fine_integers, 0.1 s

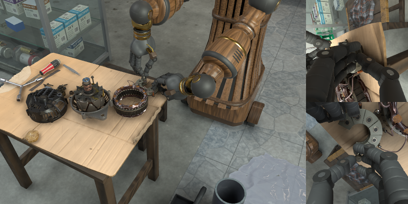R 491 -194 563, 0 0 -100, 86 -51 0, 8, tips 0 -11 145, 23 3 145, 0 15 147, -23 4 145. L 513 -111 526, -29 -79 -54, 20 50 -84, 0, tips 0 7 144, 23 -3 145, 0 -7 147, -23 -7 147. Camera 1271 288 1242, -64 -37 -68, -48 88 -2
49071,-19400,56285,-27306,-15509,31,806,0,-1058,14454,2303,269,14509,0,1517,14699,-2303,442,14482,51322,-11115,52573,-4870,-25790,14066,0,0,686,14397,2303,-306,14543,0,-731,14686,-2303,-746,14672

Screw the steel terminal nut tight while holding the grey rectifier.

49139,-19311,56244,-29970,-9362,31,0,0,-362,14155,2303,211,14428,0,885,14484,-2303,430,14485,51252,-11142,52436,-4845,-25780,14035,0,0,442,14306,2303,-293,14545,0,-381,14545,-2303,-273,14585
